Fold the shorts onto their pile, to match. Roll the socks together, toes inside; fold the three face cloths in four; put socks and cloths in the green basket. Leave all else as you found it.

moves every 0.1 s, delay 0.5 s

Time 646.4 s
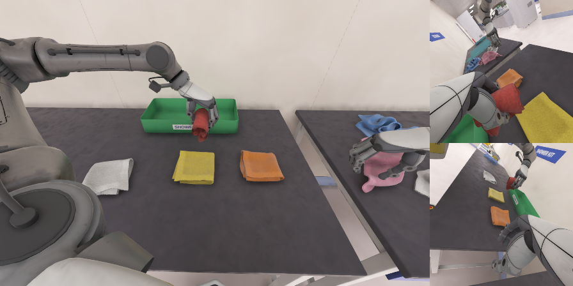C542 R603591316500600501413500550040t514523634i525579635m506579635r489580631e648537221 L488586361500600499401500511019t515469634i525433636m506434635r488439631e386528326 E528541

L502499524500499500500
L502500529
L502500530501499500500
L502500530501498500500
L503499530
L503499530
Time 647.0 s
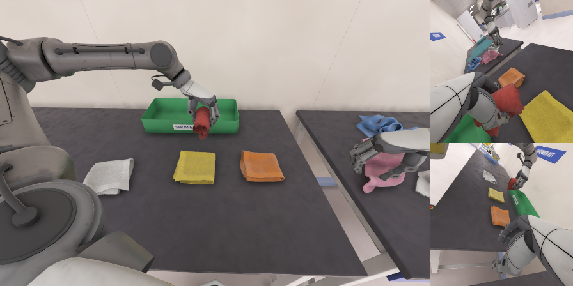C542 R604591316500600501414500550040t514523634i525579635m506579635r489580631e648537221 L489586365500600499401501511019t515469634i525433636m506434635r488439631e387529328 E529541

L503500530501499500500
L503500530501498500500e519502514
L503500529e520502514
L503499529
L504500528501499501500
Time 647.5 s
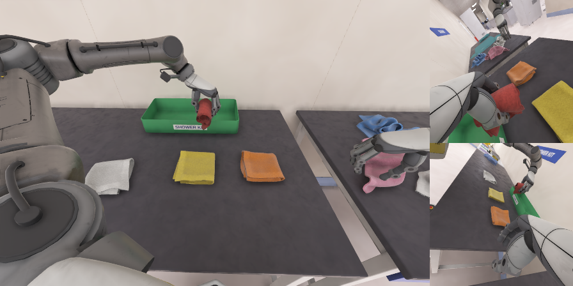C542 R604591315500600501414500550040t514523634i525579635m506579635r489580631e648537221 L490586382501600499400501509019t515469634i525433636m506434635r488439631e394532335 E529541

L504501529501498501500
L504502530
L504504531
L504506532501499500500
L504509533
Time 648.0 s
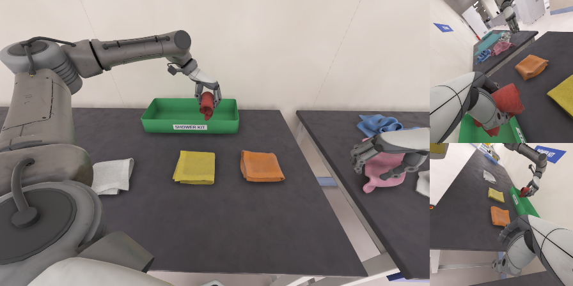C542 R604591315500600501414500550040t514523634i525579635m506579635r489580631e648537220 L491587398501600499400501507019t515469634i525433636m506434635r488439631e402534341 E529541

L505512530
L505514526501499500500
L504515519e526509509
L504517513
L503522508
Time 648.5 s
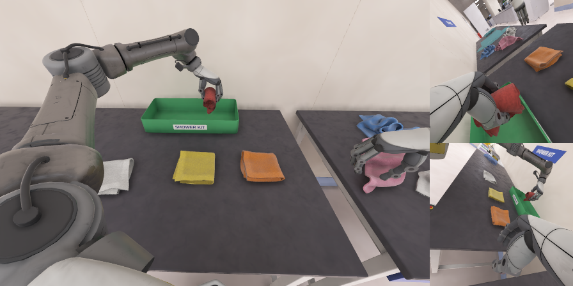C542 R604591315500600501414500550040t514523634i525579635m506579635r489580631e648537220 L493589414500600499400500505019t515469634i525433636m506434635r488439631e414539349 E529541

L503528506
L504531504
L506532501
L509530499
L513526499e517514504
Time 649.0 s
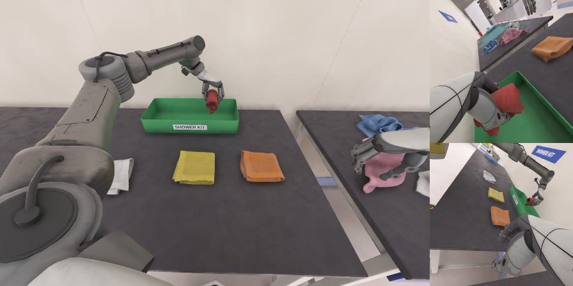C542 R603591315500600501414500550040t514523634i525579635m506579635r489580631e648537220 L496598426500600500400500504019t515469634i525433636m506434635r488439631e427544354 E529541

L517521498e519510504
L518516497
L515511497
L511507498
L506503499
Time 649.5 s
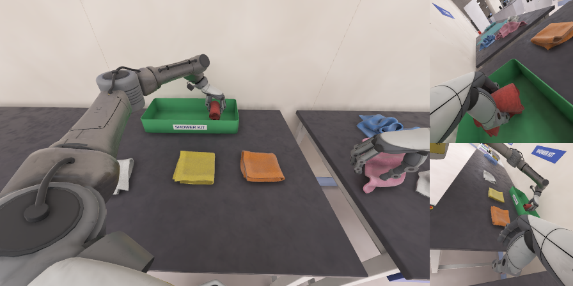C542 R603591315500600501414500550040t514523634i525579635m506579635r489580631e648537220 L499614428500600500400500504019t515469634i525433636m506434635r488439631e432553355 E529541

hold
hold
hold
L500499498r500499500
L501500498t499506501i500492501m500492502r500490502
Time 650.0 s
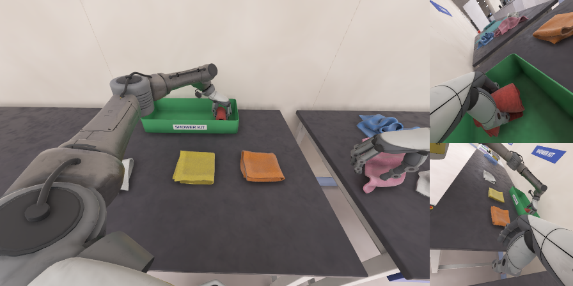C542 R603591315500600501414500550040t514523634i525579635m506579635r489580631e648537220 L507622427500600500400500504019t515469634i525433636m506434635r488439631e438557357 E529541

L501500498t497519501i500479501m500478502r500477502
L501500498t496525499i500472499m500473500r500472501
Lt497522499i499478499m500481499r500473498
Lt498512498m500488498
Lt499504499
L499499499
Lm500498500
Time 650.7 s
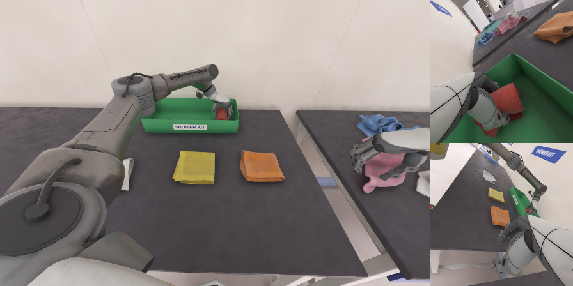C542 R603591315500600501414500550040t514523634i525579635m506579635r489580631e648537220 L507622427500600500400500504034t514475635i525425637m506425637r488429633e439557357 E529541

hold
L499499498500499500500
Lm500499500
hold
L499498499
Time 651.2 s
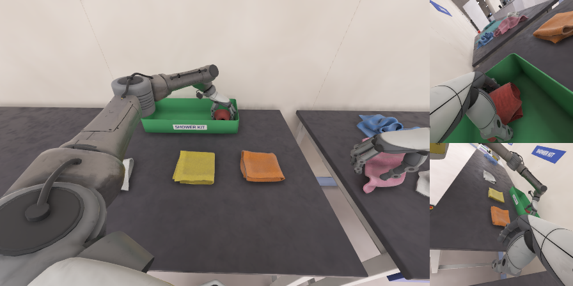C542 R603591315500600501414500550040t514523634i525579635m506579635r489580631e648537220 L507622427500600500400500504076t511496634i524403636m506403635r488402631e439557357 E529541

hold
L499499499
L499499498
L499499498
hold
L499499499
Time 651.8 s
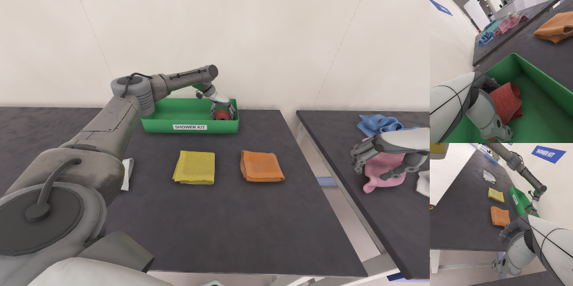C542 R603591315500600501414500550040t514523634i525579635m506579635r489580631e648537220 L507622427500600500400500503077t511496633i524403636m506402635r488402631e438557357 E529541

L499499499
hold
L499499498
hold
hold
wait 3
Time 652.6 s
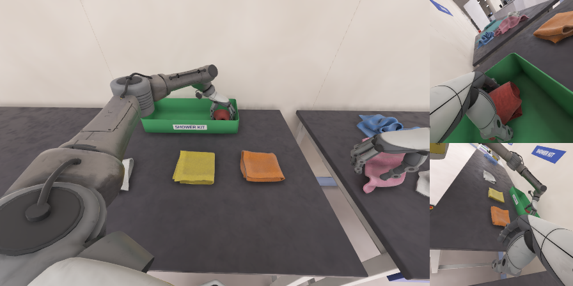C542 R603591315500600501414500550040t514523634i525579635m506579635r489580631e648537220 L507622427500600500400500503077t511496633i524403636m506402635r488402631e438557357 E529541

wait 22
L499492499t500502500i500497499m500498500r500498500
L499485499t499503500m500497500r500497500
L499477499i500497500
L499474498500501500500
L498471498
L497472497e501485499
L496472496
L496473495
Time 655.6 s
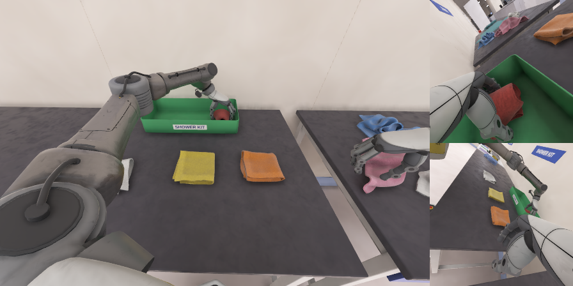C542 R603591315500600501414500550040t514523634i525579635m506579635r489580631e648537220 L506620427500600500400500503080t511497634i524401635m506400635r488401631e437556356 E529541

L496475494
L497478492
L498482492
L498487493
L499494496
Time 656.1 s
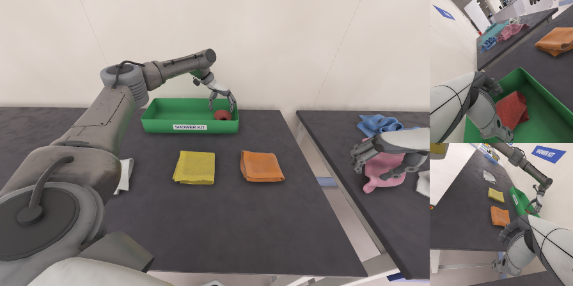C542 R603591315500600501414500550040t514523634i525579635m506579635r489580631e648537220 L505606427500600500400500504083t511499634i524399636m506399635r488399631e435549356 E529541

L499497498
hold
hold
hold
hold
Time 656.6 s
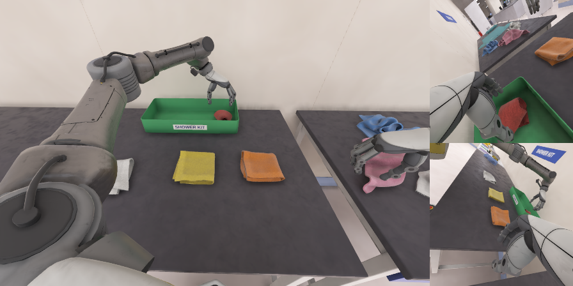C542 R603591315500600501414500550040t514523634i525579635m506579635r489580631e648537220 L504596424500600500400500504083t511499634i524399636m506399635r488399631e431544355 E529541

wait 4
L499498488t501496500i500502500m500503500r500503500
L497497476500500501500t501492500i500505500m500506500r500507500
L495496465t502490500i500509500m500510500r500510500e472489491
L494496458500500502500t502489501i500510500m500511500r500511500
L494497455500500502500t502489501i500511500m500511500r500511500
L495499454500500502500t502489500i500511500m500511500r500511500
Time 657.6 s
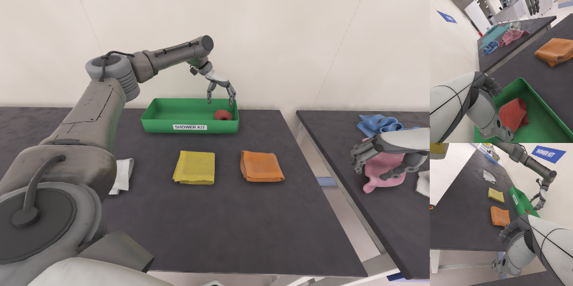C542 R603591315500600501414500550040t514523634i525579635m506579635r489580631e648537220 L504596424500600500400500504083t511499634i524399636m506399635r488399631e431544355 E529541

L495499455499500502500t501491500i500511500m500510500r500505500
L495500455499500502500t500497500i500503500m500502500r500504500
L495501455499500502500t501483497i500510498m500506499r500503500e482490488
L494503454499500503500t500501500i500502500m500502500
L494504454500500503500t500498500i500503500m500501500
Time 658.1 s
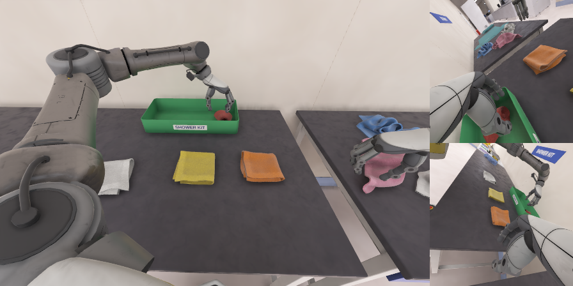C542 R604591315500600501414500550040t514523634i525579635m506579635r489580631e648537220 L502595404497600501400497503054t513484634i524413636m506414635r488414631e415539349 E529541

L495506454499500503500t499506501i500498501m500500501
L495508455499500503500
L496510457499500503500
L496513459500500503500
L496515460
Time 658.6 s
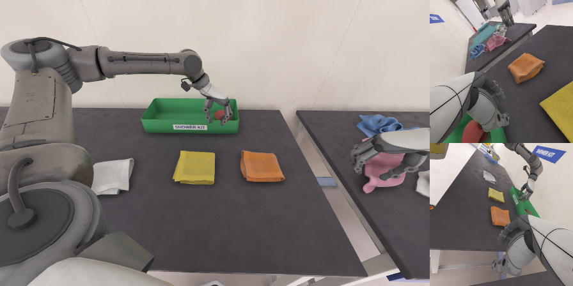C542 R604591315500600501414500550040t514523634i525579635m506579635r489580631e648537220 L499595384493600501400493503030t515470633i524425635m506423635r488421631e403533342 E529541

L496521461499500502500e496503498
L496528464e499508501
L498531474e502513504
L498530485e503515505
L499525493500500500500e502511505
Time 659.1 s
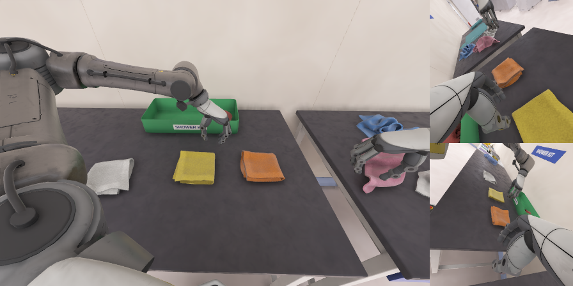C542 R604591316500600501414500550040t514523634i525579635m506579635r489580631e648537221 L497601359487599501401487503037t514476634i524423636m506422636r488421631e396532337 E529541

L499520496e504511505
L499511498
hold
hold
hold
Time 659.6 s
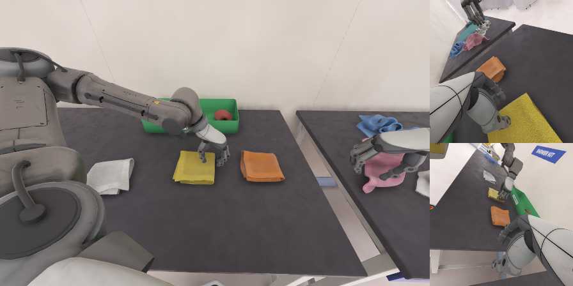C542 R604591316500600501414500550040t514523634i525579635m506579635r489580631e648537221 L495616346485599500401485503037t514476634i524423636m506422636r488421631e394537336 E529541

hold
L500501499
L499502499
L499503499
L499503499
L499503499
L499503499
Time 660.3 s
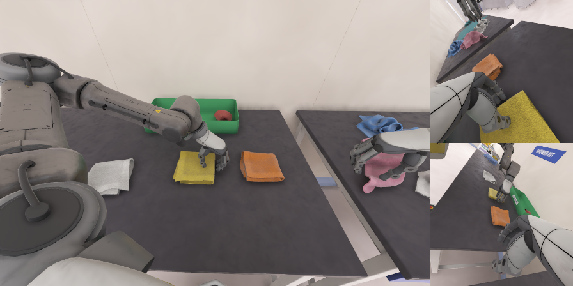C542 R604591316500600501414500550040t514523634i525579635m506579635r489580631e648537221 L495620346485599500401485503037t514476634i524423636m506422636r488421631e394539337 E529541

L499502499
L499502499
L499502500t500501501
L499502500
hold
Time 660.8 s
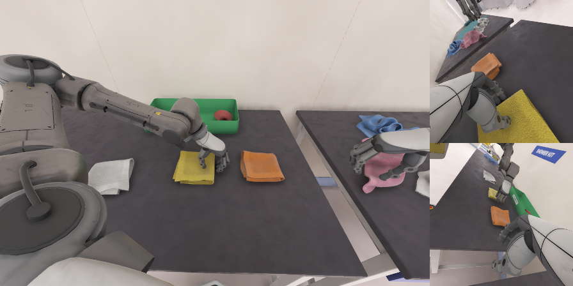C542 R604591316500600501414500550040t514523634i525579635m506579635r489580631e648537221 L495622346485599500401485503037t514476634i524423636m506422636r488421631e394540338 E529541

L499502499t500502500
hold
Lt500503500
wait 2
Lt500498500i500504500m500504500r500503500
Lt501496500i500506500m500506500r500505500
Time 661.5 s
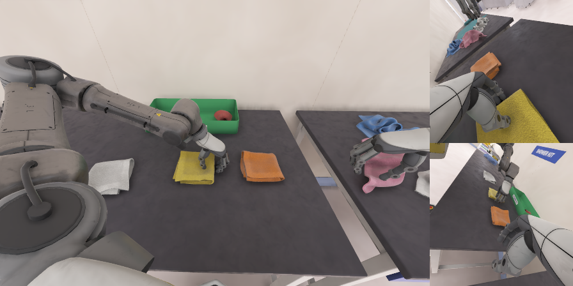C542 R604591316500600501414500550040t514523634i525579635m506579635r489580631e648537221 L495623346485599500401485503036t514475634i524423636m506422636r488421631e395541338 E529541

hold
Lt501496500i500506500m500506500r500505500
Lt501496500i500506500m500506500r500505500
Lt501495500i500506500m500506500r500505500
Li500506500m500506500r500505500
L500502499t500499500i500506500m500506500r500505500
Li500507499m500506499r500505500
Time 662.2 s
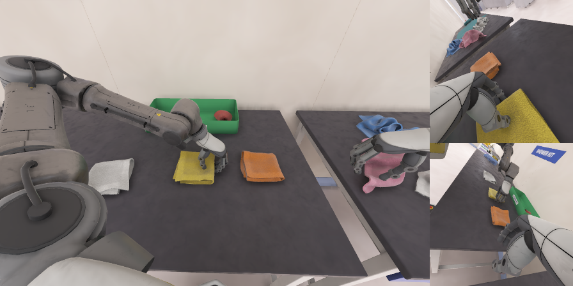C542 R604591316500600501414500550040t514523634i525579635m506579635r489580631e648537221 L495623346484599501401484503030t514474634i524428636m506428636r488426631e395541338 E529541

Li500507499m500507499r500505500
Li500507499m500506499r500505500
Li500506500m500506500r500505500
Li500506500m500506500r500505500
Li500507499m500506499r500505500
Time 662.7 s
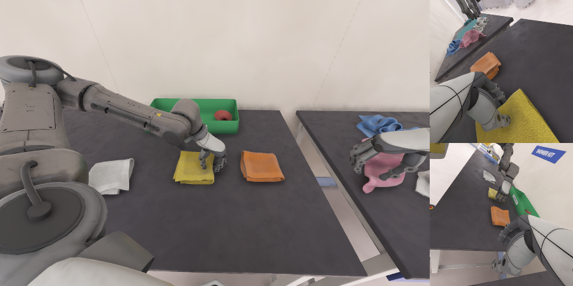C542 R604591316500600501414500550040t514523634i525579635m506579635r489580631e648537221 L495623346484599501401484503022t514475635i525436636m506436636r488434631e395541338 E529541

Lt501493499r500505500
Lt503476495i497511496m500506497r500507500
Lt505460487i495518491m499510494
Lt507450479i493523488m499513493
Lt506454479
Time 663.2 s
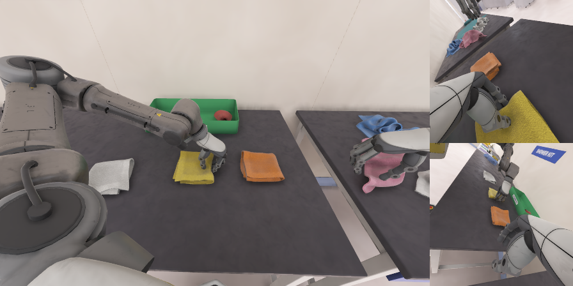C542 R604591316500600501414500550040t514523634i525579635m506579635r489580631e648537221 L495623346485599501401485503018t514477635i525442637m506442636r488440631e395541338 E529541

Lt506456479i495521488
Lt506455479i494522488m502512494
L500502499t506455479i493522488
Lt506455479m502513494
Lt506454479
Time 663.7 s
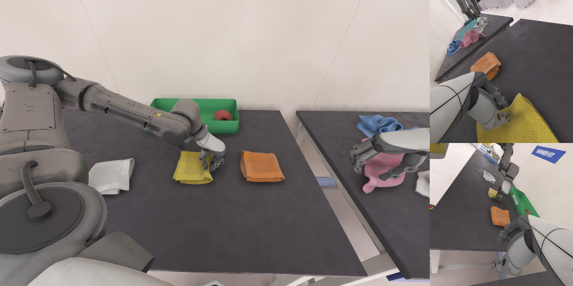C542 R604591316500600501414500550040t514523634i525579635m506579635r489580631e648537221 L495623346484599501401484503004t515470634i524450634m504448634r488448632e395541338 E529541

L500502499t506453478
Lt506453478
Lt506453478
L500502499t506453478
Lt506453478
L501502499t506453478
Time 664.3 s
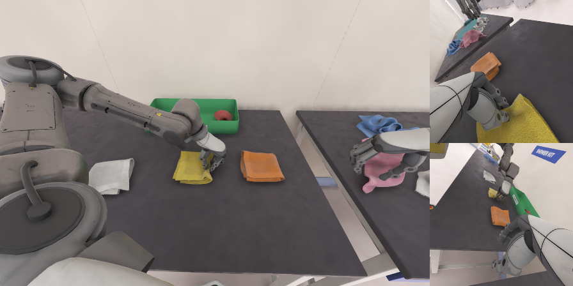C542 R604591316500600501414500550040t514523634i525579635m506579635r489580631e648537221 L495623346484599501401484503003t515469634i525450634m505449635r488449631e395541338 E529541

Lt506453478
Lt506453478
Lt506453478
Lt506453478
Lt506453478
Lt507453478
Lt507453478
Lt507453478
Lt507453478
Lt507453478
Lt507453478
L500497499500500500500t507453478
L499492500500501501500t507453478
L498486500500501501500t507453478
L497480501500501502500t507453478m499513492
L495476502500501503500t507453478
L492476503500501504500t507453477
